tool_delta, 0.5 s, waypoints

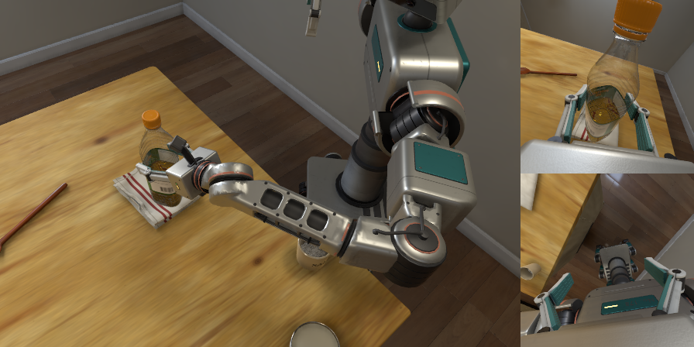R 161 519 938, 0 100 0, 9 0 100, 144. L -196 691 595, -67 44 60, 67 -1 75, 78. Camera 877, 4 78 63, 100 -6 0

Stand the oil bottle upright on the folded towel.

R500500500500500500501 L505496577501500500494
